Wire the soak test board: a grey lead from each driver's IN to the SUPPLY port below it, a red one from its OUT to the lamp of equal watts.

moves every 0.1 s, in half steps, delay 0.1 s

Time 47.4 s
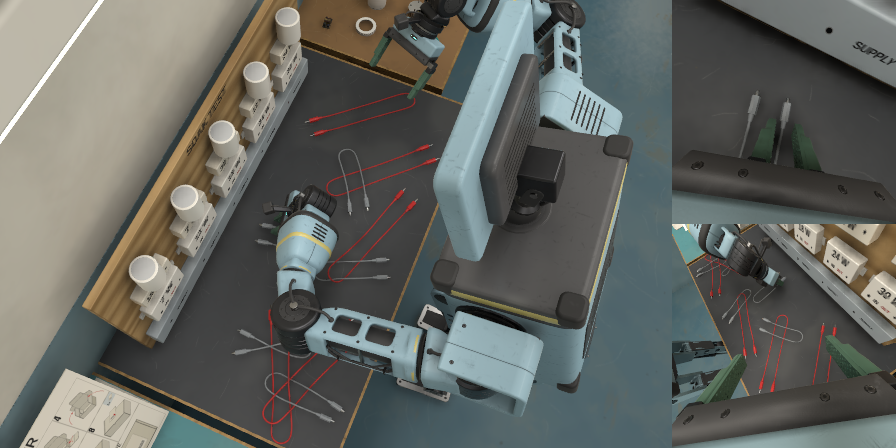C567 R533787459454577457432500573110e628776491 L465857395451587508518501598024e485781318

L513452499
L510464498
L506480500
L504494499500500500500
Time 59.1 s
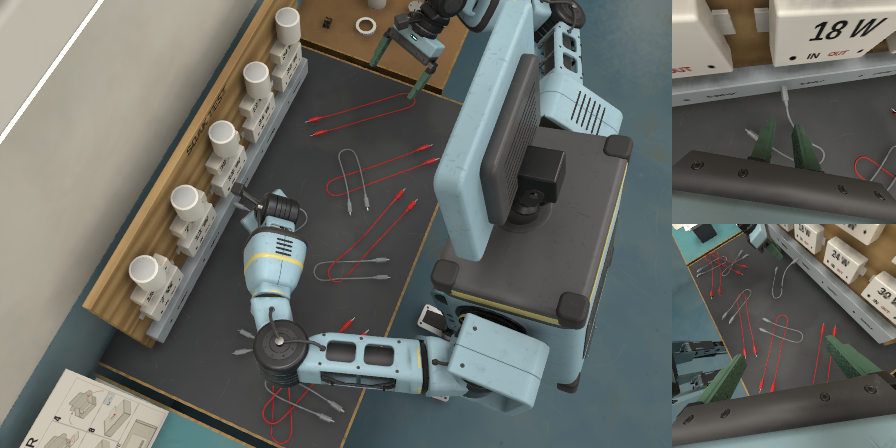C567 R533787459454577457432500573110e628776491 L455833393469588536575500566024e479765299

L498514473501562502500e502510456
L497516471503560501500e503514464
L497522471500560500500
L495526472501562502500
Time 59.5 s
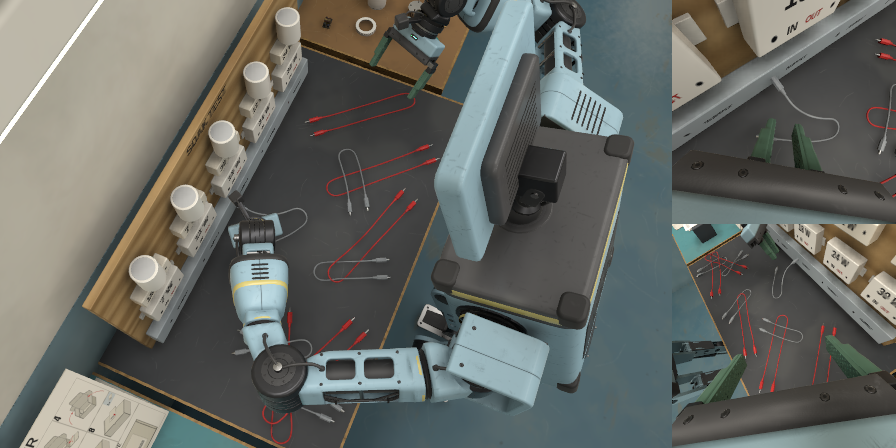C567 R533787459454577457432500573110e628776491 L455836387488587547597500526024e479767289

L494530474503562501500
L490534474501558502500
L482534477501556502500
L482530481501550502500
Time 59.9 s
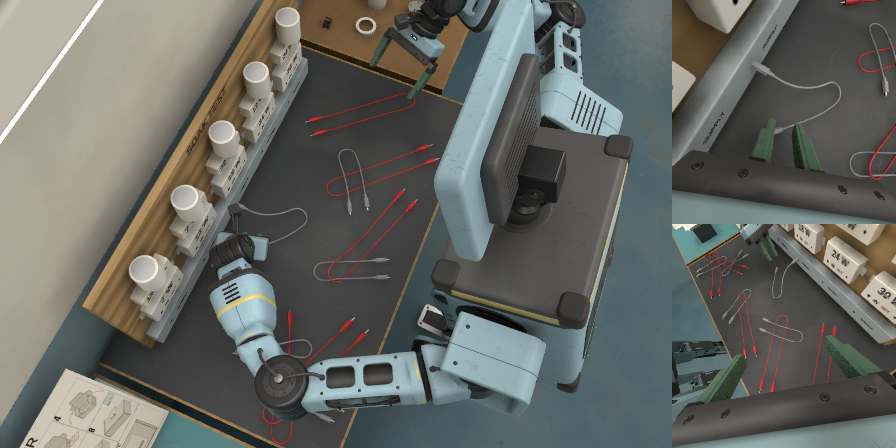C567 R533787459454577457432500573110e628776491 L453843381510587548598500481024e481774287

L489524487500538500500
L493512494500522500500
L497504497
L499500498501502502500
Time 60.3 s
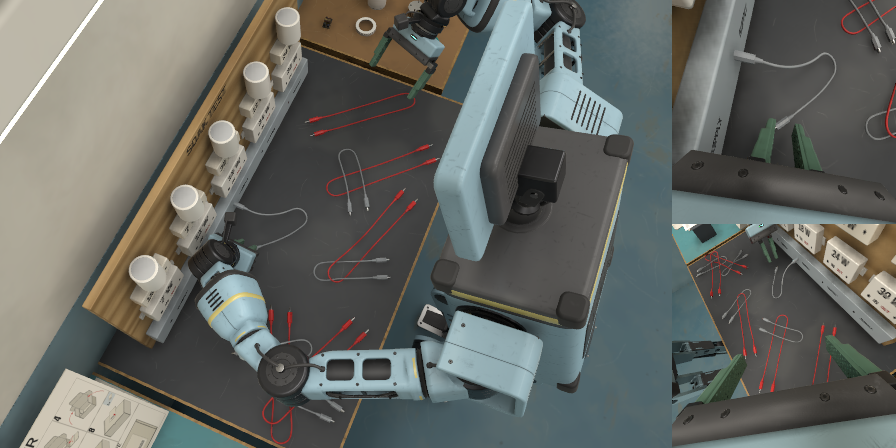C567 R533787459454578457432500573110e628776491 L450847378524587544589499454024e481780293

hold
hold
L502520506500502500512
L505538513
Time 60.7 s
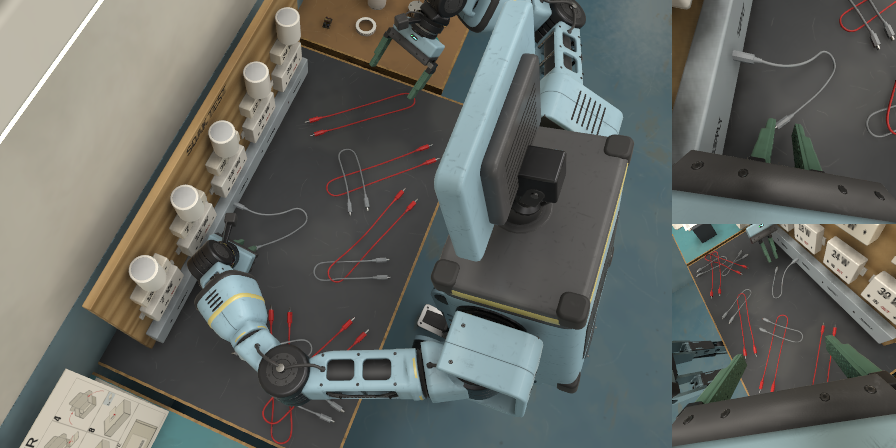C567 R533787459454577457432500573110e628776491 L450847378524587544588500453024e481780293

L506544515500502500500e504518526
L503540514500502500500
L501536508
L502528506
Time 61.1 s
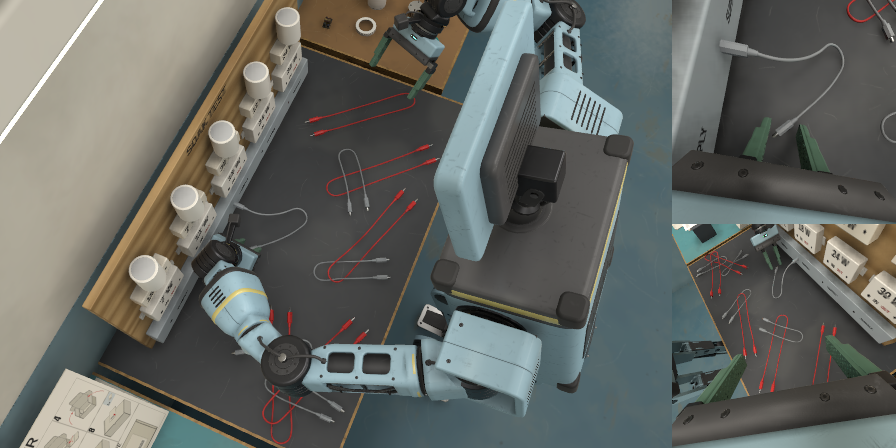C567 R533787459454577457432500573110e628776491 L451856381525586544587500451036e483784298

L499514503
hold
hold
hold
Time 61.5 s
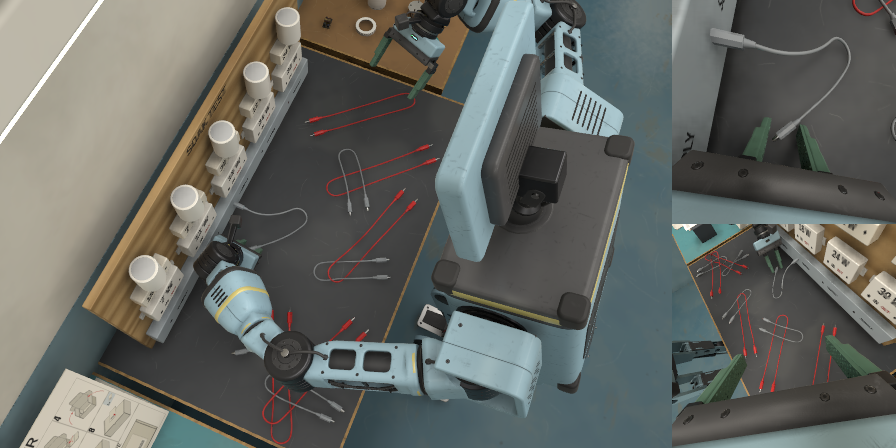C567 R533787459454577457432500573110e628776491 L451859381525586544587500451036e483786300

L501504502500500500464
hold
L501502502
hold
hold
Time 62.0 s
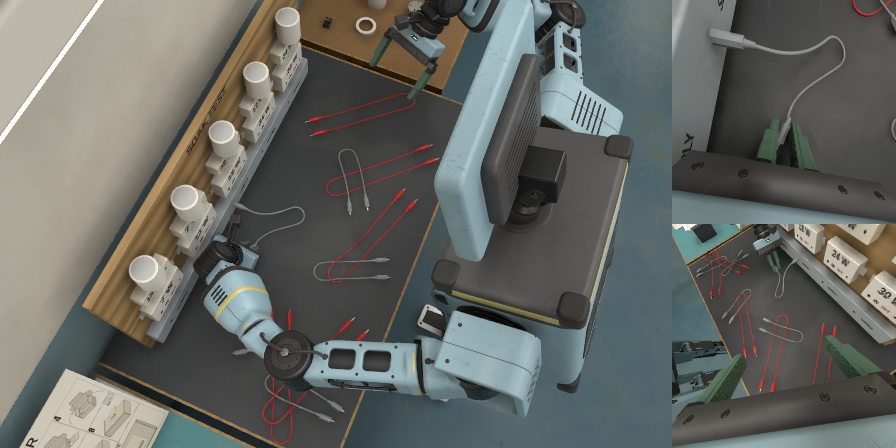C567 R533787459454577457432500573110e628776491 L452859381525586543587499451012e483786300

hold
L500486500
L502466499
L508436499501494502500
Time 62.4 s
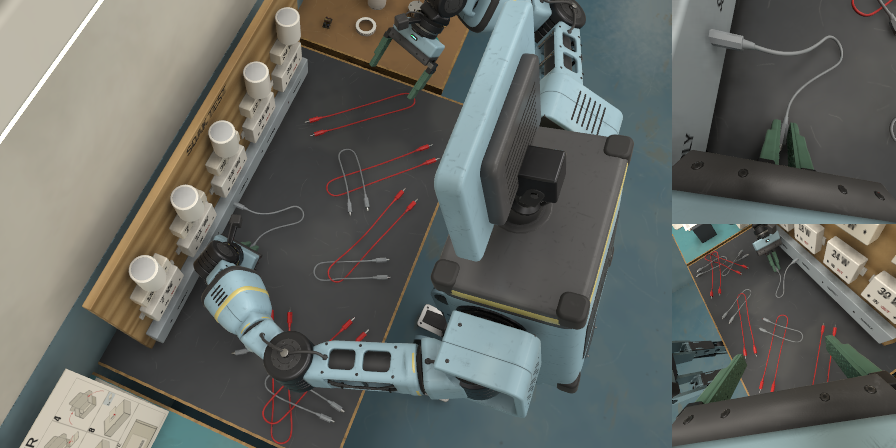C567 R533787459454577457432500573110e628776491 L452858381525586544587499451011e483785300

L518416497500488500500e486448452
L525408497500478500500e488440447
L522412500499470498500e493444449
L504420511501462497500e494450472
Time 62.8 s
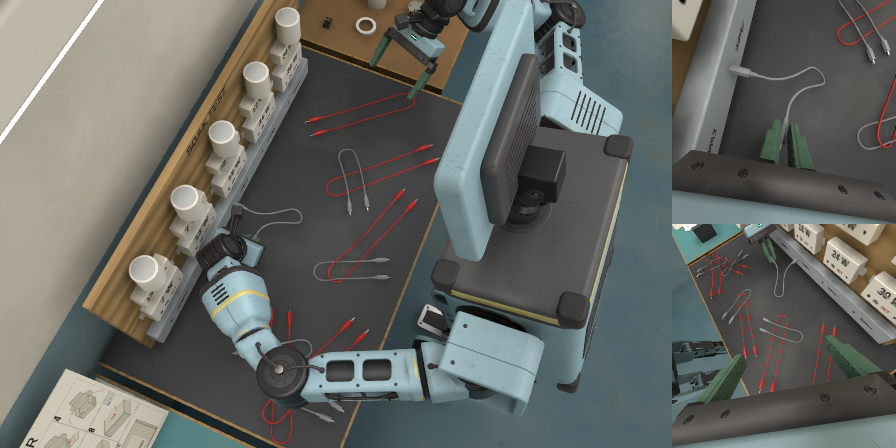C567 R533787459454577457432500573110e628776491 L455842381519587546592501460011e481775290

L485434523501456497500
L481450529500448500500
L490472530499442498500
L498484529501440497500
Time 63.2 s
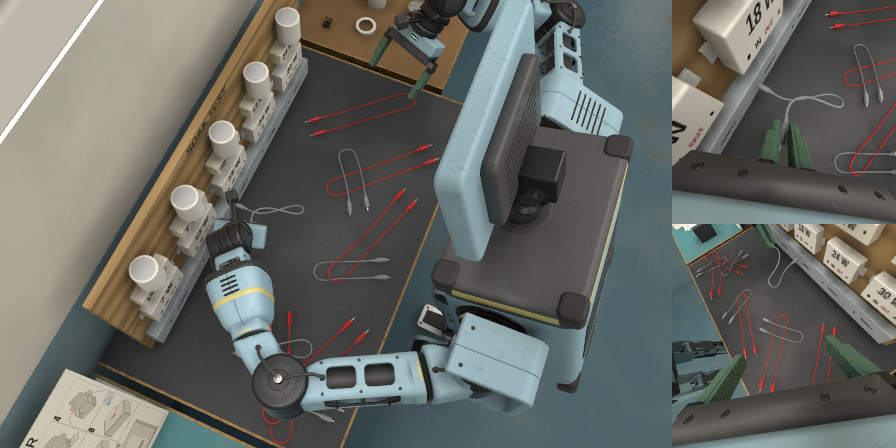C567 R533787459454577457432500573110e628776491 L453827385504587549600500492011e480765287

L504492526502438499500
L506494526500436500500e498490527
L505494524499434498500
L501494525501432497500
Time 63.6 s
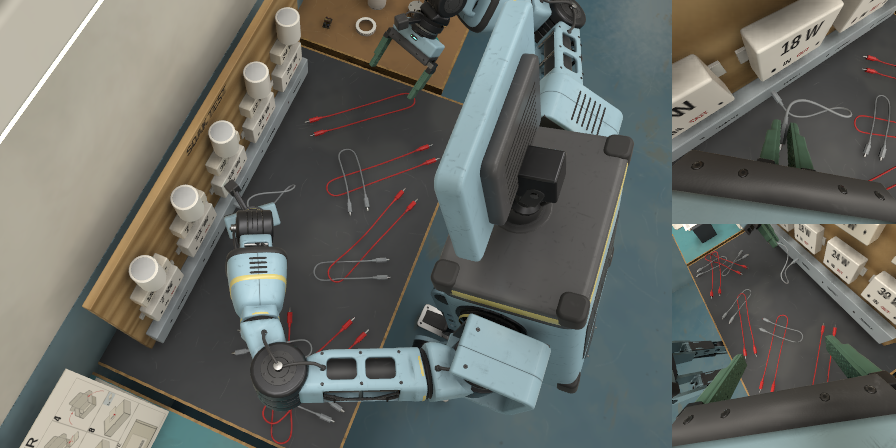C567 R533787459454577457432500573110e628776491 L453825391481587546592500538011e479761291

L494492528502432499500
L486496531499434498500
L479498534499438498500
L480496527500450500500
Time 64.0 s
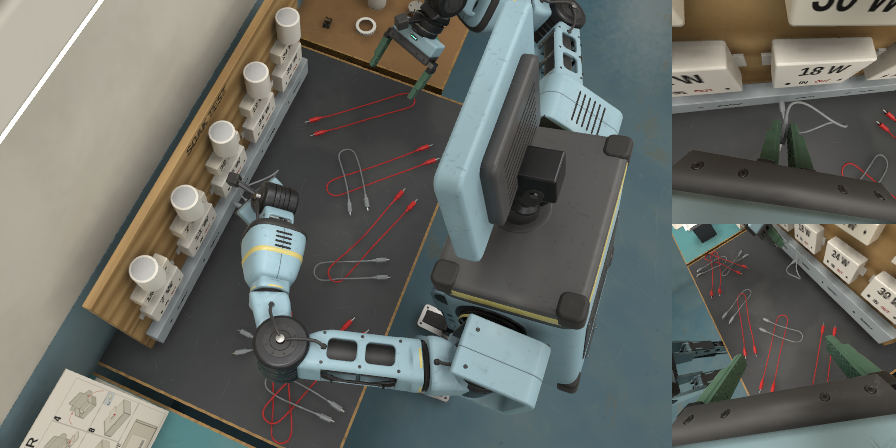C567 R533787459454578457432500573110e628776491 L452823397461587531563500578011e479761304

L485496517500466500500e509494546
L492498507500482500500
hold
hold
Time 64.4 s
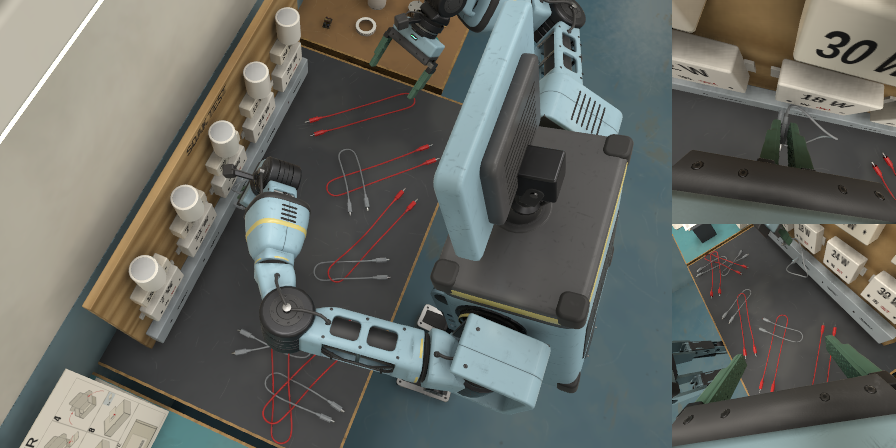C567 R533787459454578457432500573110e628776491 L449822401454587519539500592011e481760315

hold
hold
L491500504
L484500508
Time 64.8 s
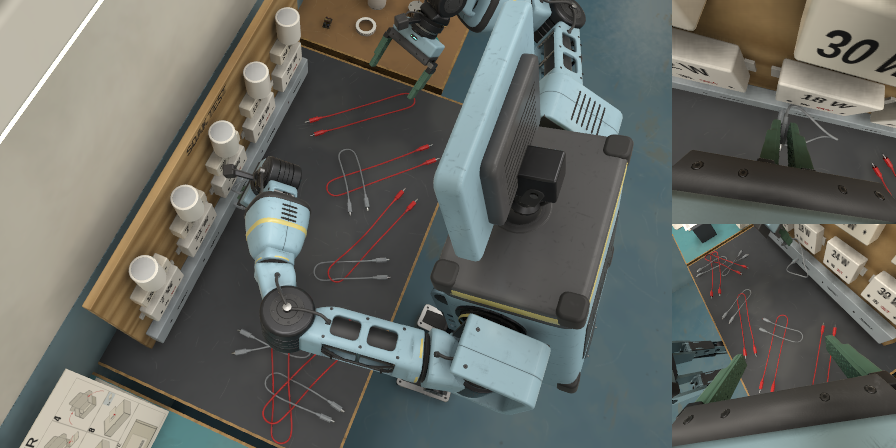C567 R533787459454577457432500573110e628776491 L449823401454587519539500592011e481760315

L482502509
L483502507503502501500
L487500505
L489500504
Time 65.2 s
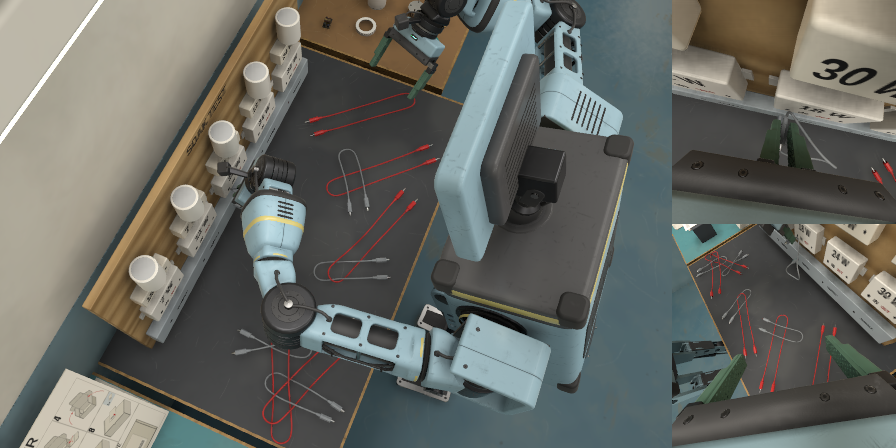C567 R533787459454577457432500573110e628776491 L446823402454587520539500592011e482761316

hold
L495502504
hold
hold
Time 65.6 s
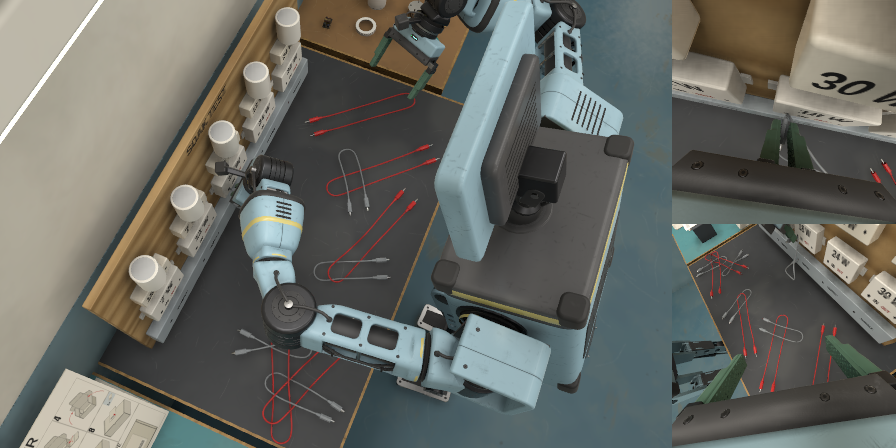C567 R533787459454577457432500573110e628776491 L445822403454587520540499592011e482761316

L485502506501500502500
L476502509501500504500
L479500508
L485502506
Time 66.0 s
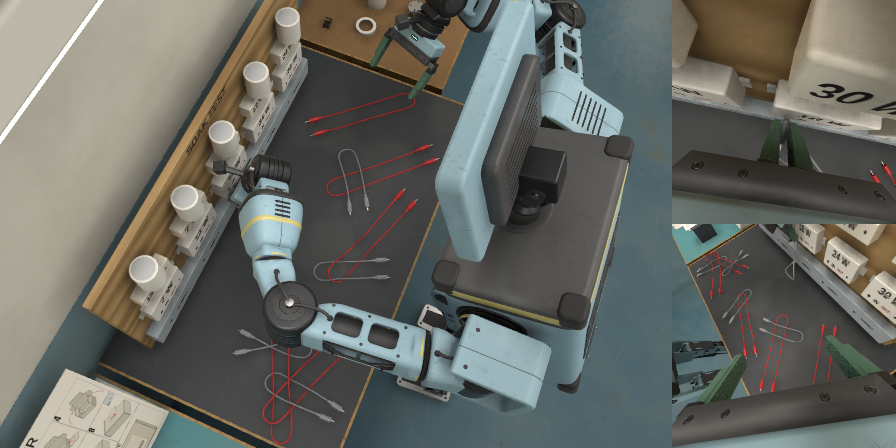C567 R533787458454577457432500573110e628776491 L444822403454587520539500592011e482762317

L493502503501500502500
L502504499
L502504499500500500500
hold
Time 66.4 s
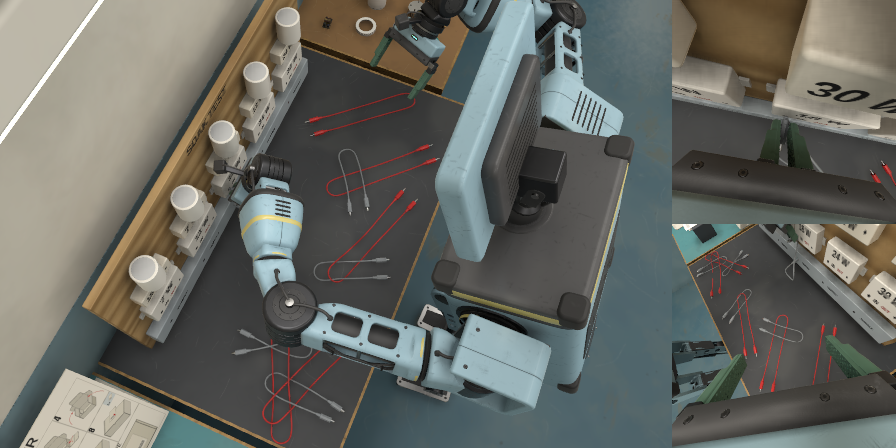C567 R533787459454577457432500573110e628776491 L444822403454587520539500592011e482762317

L496504501
hold
L494504502501500502500
L483502507504500509500
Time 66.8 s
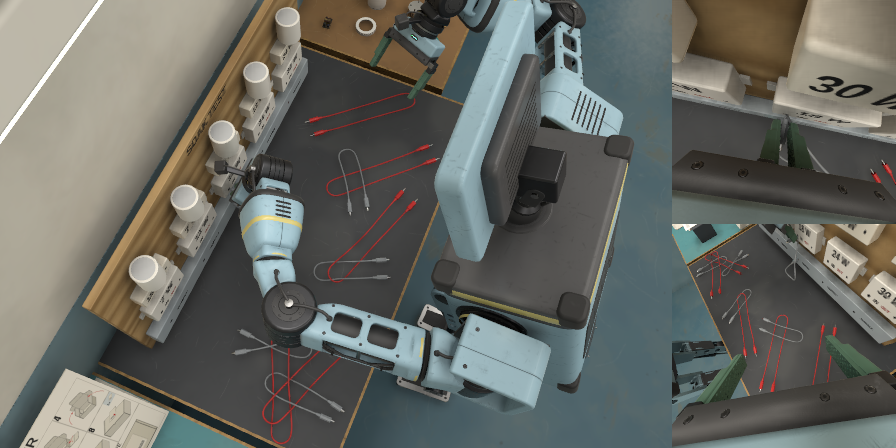C567 R533787459454577457432500573110e628776491 L444822403454587520539500592011e482762317

L476502509508500514500
L479502508506500510500
hold
L491502504501500502500
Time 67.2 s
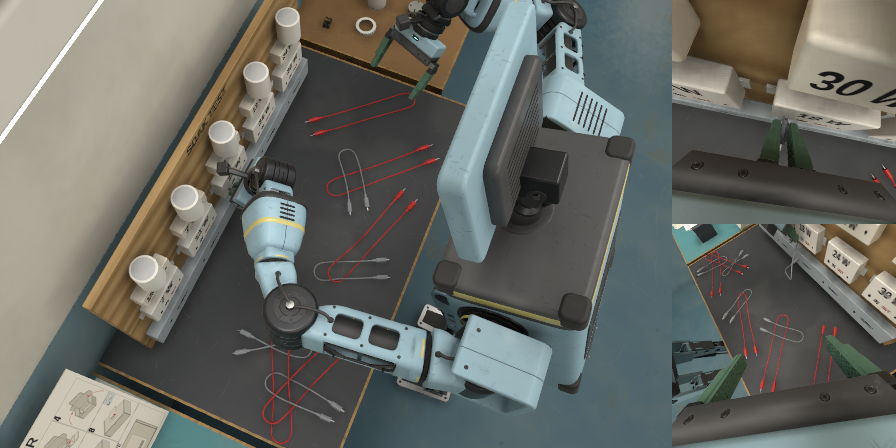C567 R534786458454577457432500573110e628776491 L444822404450584522540500592011e482762317

L500504500e499492496
L502504499500500500500
L498502501500500500500
hold
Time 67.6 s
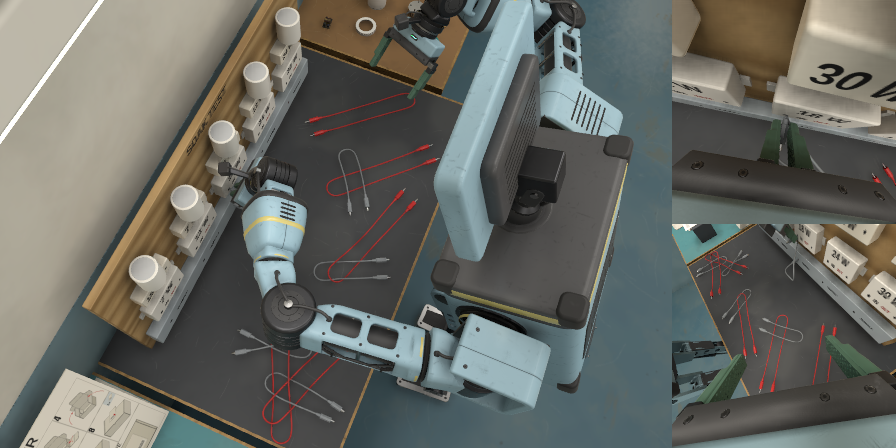C567 R533787459454577457432500573110e628776491 L444822403450584521539500592011e481761316

hold
L485500506497500493500
L476498509495500487500
L479498508
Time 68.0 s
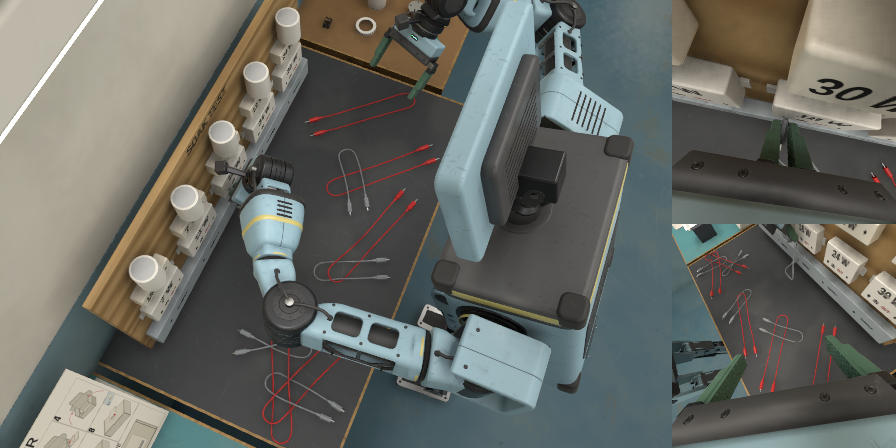C567 R533787458454577457432500573110e628776491 L444822403454587520539500592011e482761317

L481500507500500500500
L491502504501500502500
L500502500503500501500
L502504499502500499500
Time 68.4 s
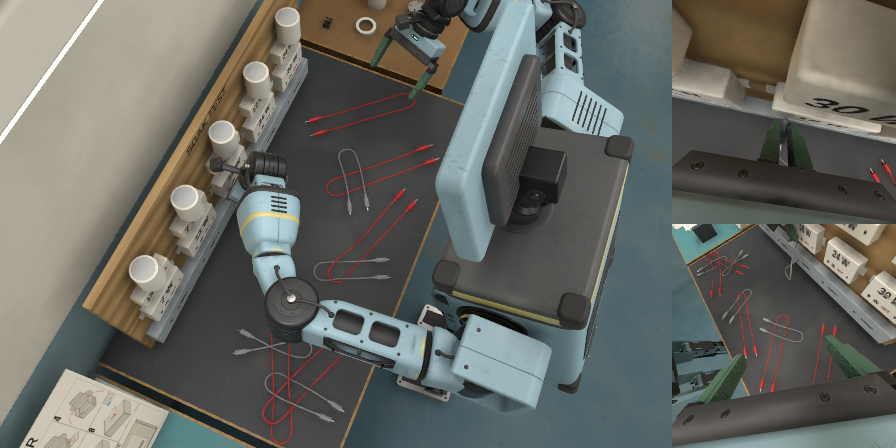C567 R533787459454577457432500573110e628776491 L444822403457589518539500592011e482761319

hold
hold
hold
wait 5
L509498495
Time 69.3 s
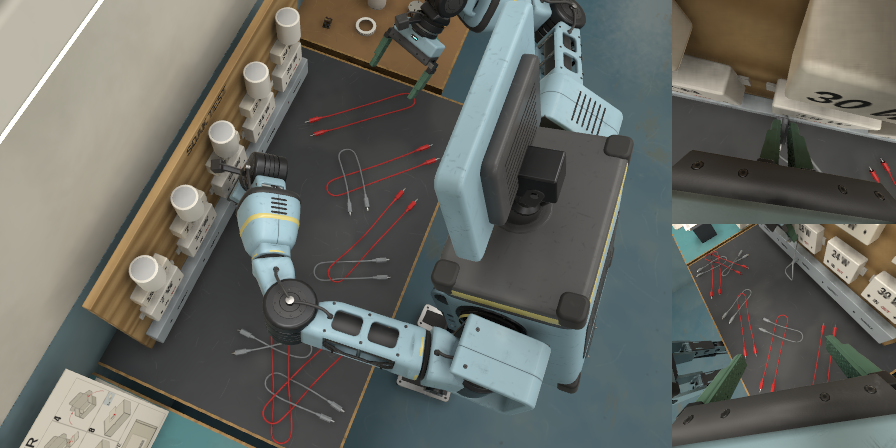C567 R533787459454577457432500573110e628776491 L444822403458589518539500592011e482761318

L525496488501504502500
L540498482501516502500
L551502478500530500500
L547514477500548500500e491498443
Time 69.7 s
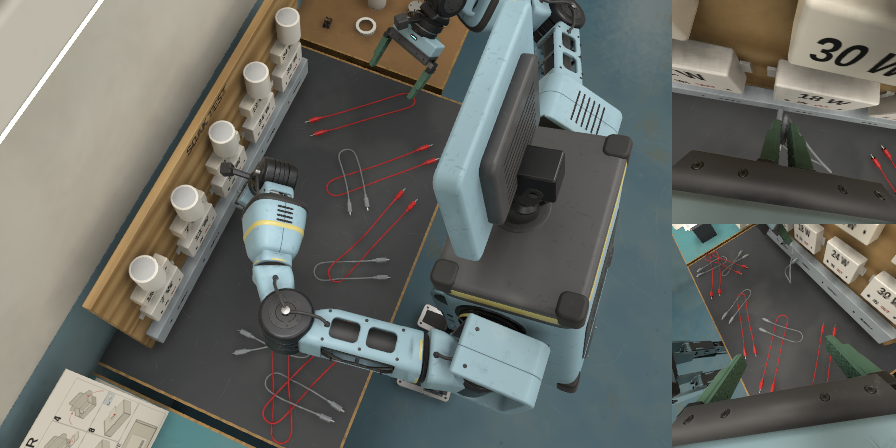C567 R533787459454577457432500573110e628776491 L451822401459588522547500588011e481761313

L540524482501560502500e492504441
L537530484501566502500e495512442
L536534482501568502500e496518446
L536528482503568501500
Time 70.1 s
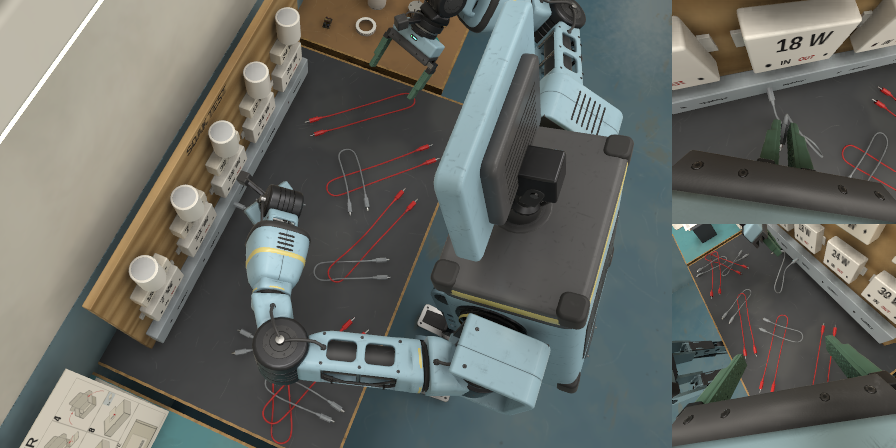C567 R533787459454577457432500573110e628776491 L460827396472588539581500559011e479762301

L538532481501568502500
L538530481501568502500
L537532479501568502500
L536536477503568501500
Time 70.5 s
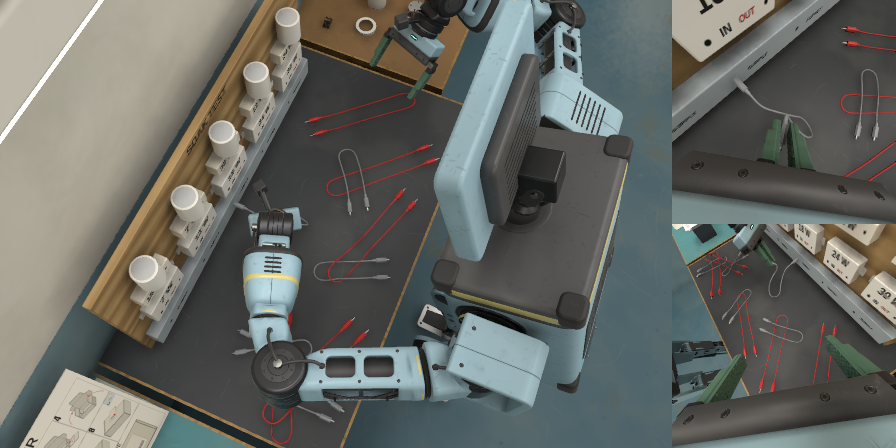C567 R533787459454577457432500573110e628776491 L468834392495587548599500511011e479766291

L536540477502566499500
L533550479500560500500e506534498
L528560483501552502500e507536506
L519556488501534502500e505534509
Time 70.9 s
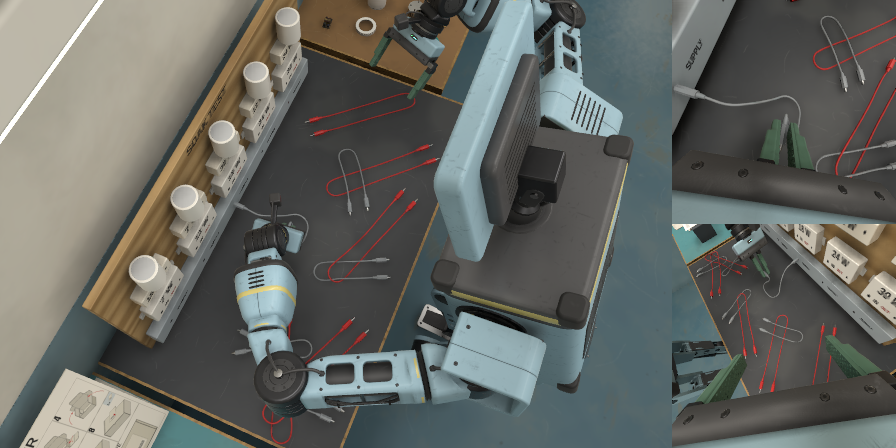C567 R533787459454577457432500573110e628776491 L476844387518587546594499465011e480773288

L510546492500518500500e505528509
L503544497500508500500e505524509
L500546500
L502540499
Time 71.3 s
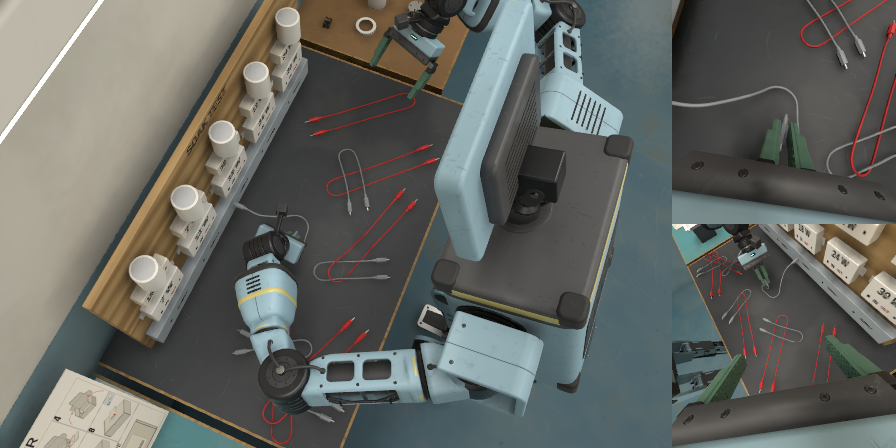C567 R533787459454577457432500573110e628776491 L478854386524586544588500453011e482780290

L500524500
L499512498
L501508497
hold
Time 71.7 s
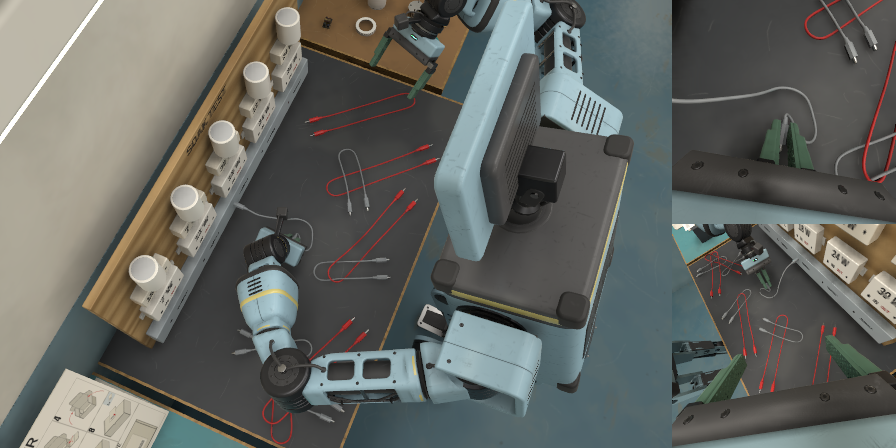C567 R533787459454577457432500573110e628776491 L477858386524586545588500453011e482783291

hold
L503504497497502499510
L503504497497502499505
hold
hold
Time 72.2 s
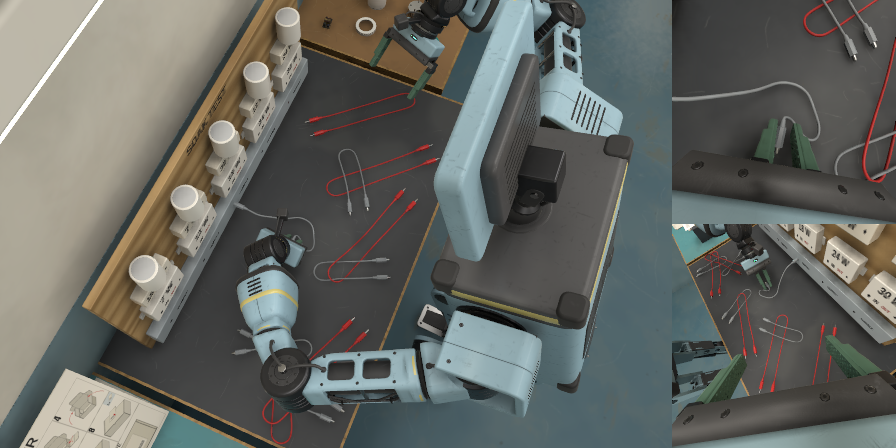C567 R533787459454577457432500573110e628776491 L478859386524586544588499453016e483783291

hold
hold
L500490500500500500508
L499476498
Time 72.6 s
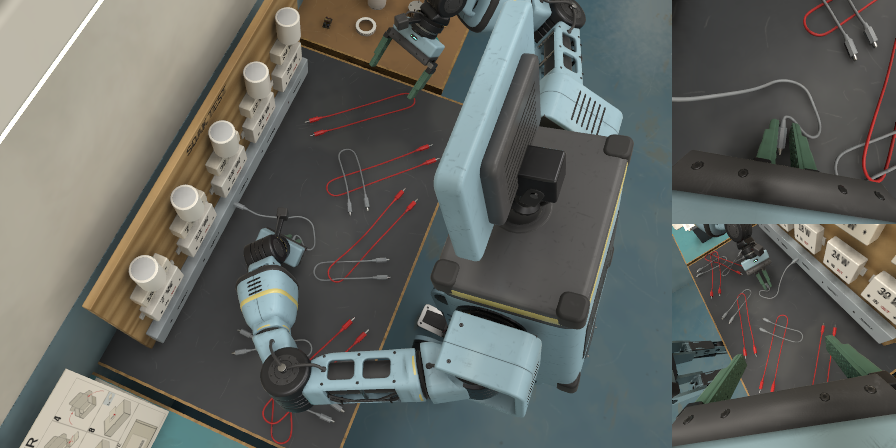C567 R533787459454577457432500573110e628776491 L478859386524586544588499453016e482783291

L497460493
L494452490
L494458490
L497470493e496478489
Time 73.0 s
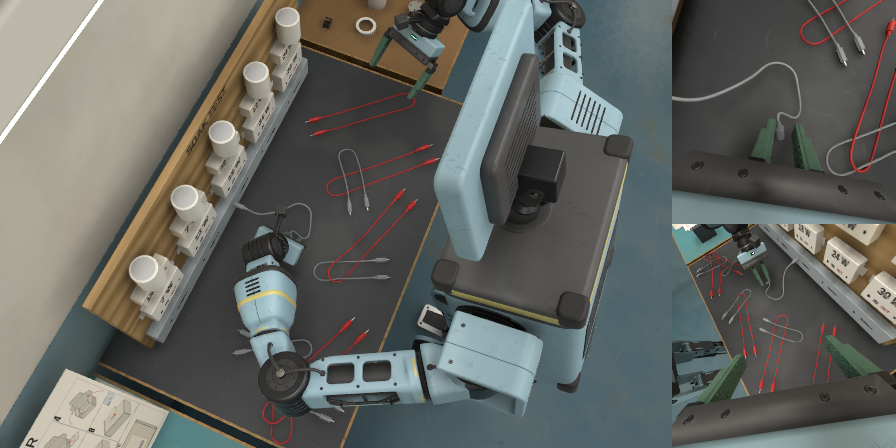C567 R533787459454577457432500573110e628776491 L477851384524587544588499453024e482780289

L499486496500500500500
hold
hold
R491508488502496499460 L500490489500498500500
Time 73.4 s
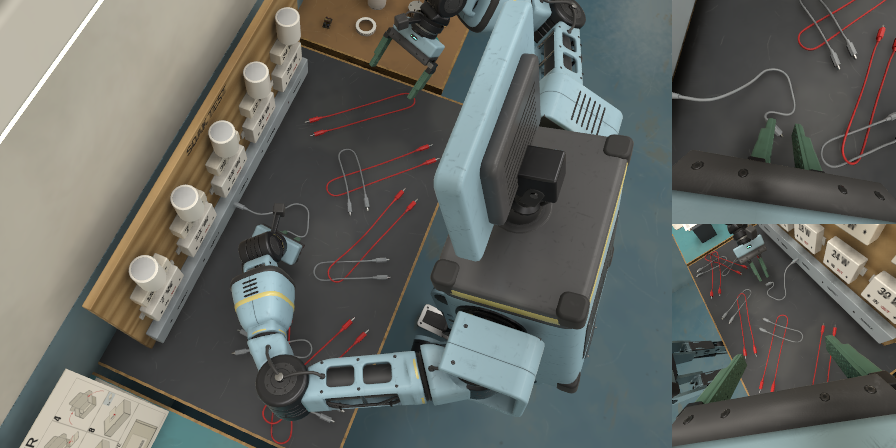C567 R533787459454577457432500573110e628776491 L477847383524586544588500453024e481777287

R480518476501490497460 L499476475502494499500
R466532457501484497460 L497456454504490499500
R453544441504478499460 L497442437504486499500
R445550431504474499460 L497432426504484499500
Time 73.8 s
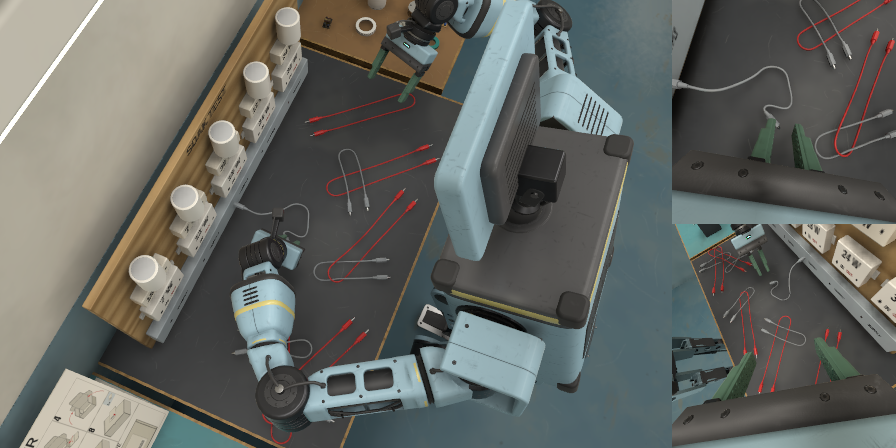C567 R529791454458578454427500568075e620782491 L477842378522586546590500457024e482774280

R444552427504472499464 L499432421506482498500e526462406
R444554427504472499500 L497432422506482498500e533462408
R445554429504472499500 L497432422505484496500e541468411
R443554430506472498500 L499432421505484496500
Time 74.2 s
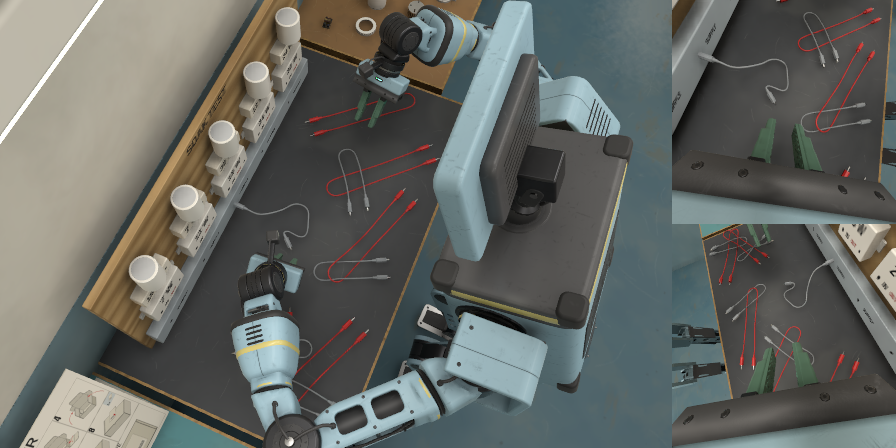C567 R517803438469580449414500551024e599795486 L476827361516584552595501469024e487766259

R443554430506474498500 L499432419506482498500
R445554429504474499500 L497432420506482498500
R445554429504472499500 L497432420504484500500
R443554432504472500500 L497432422504484500500
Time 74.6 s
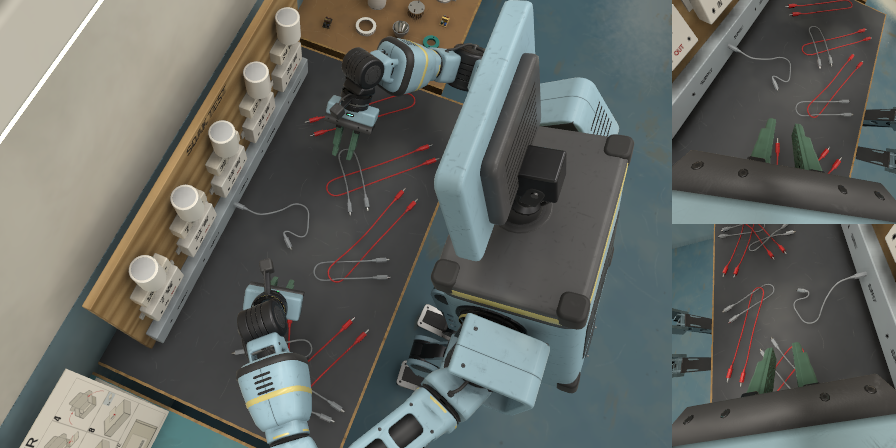C567 R504815423482582446405500532024e580802476 L475812344510581557599500483024e499761241

R443554432504472500500 L497432422506482498500
R443554430504474500500 L498434423506482498500
R443554430504474500500 L498440430504484499500
R442554433504474500500 L497454448504490499500
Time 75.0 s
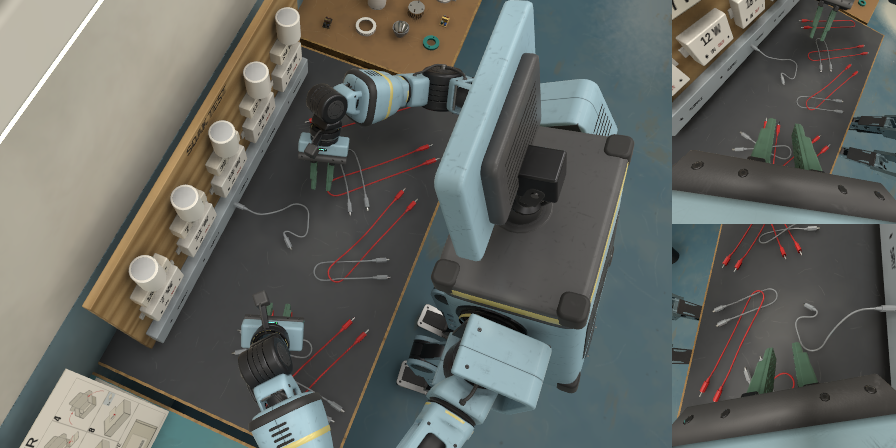C567 R491827407494584446401500511024e563804463 L474797326502579561600500496024e514758227

R440554435505474502500 L498472467502494499500
R441554442505476502500 L498488484
R444554451504478500500 L499496496500498500500
R459542467503484501500
